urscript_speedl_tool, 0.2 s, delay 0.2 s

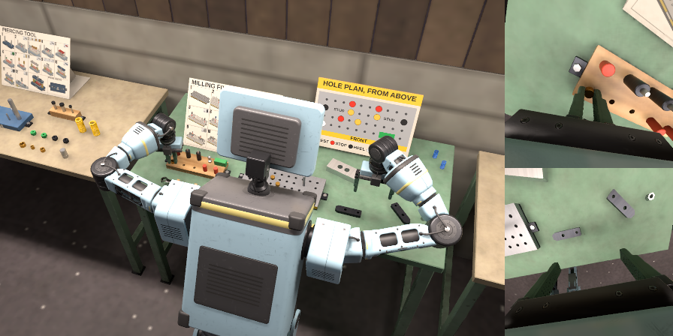R 380 1284 1074, -1 100 -1, 95 0 -31, 110. L -391 1431 1396, 0 100 0, 100 0 -7, 16. Base. Camera 1468, -3 73 68, 100 4 0

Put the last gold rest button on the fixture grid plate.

speedl(in_tool([0.000, 0.000, 0.000, 0.00, 0.00, 0.00]), a=5) # right
rq_move(0) # right
speedl(in_tool([-0.004, 0.004, -0.060, 0.00, 0.00, 0.00]), a=5) # left
rq_move(254) # left
set_base([0.000, 0.000, 0.00])
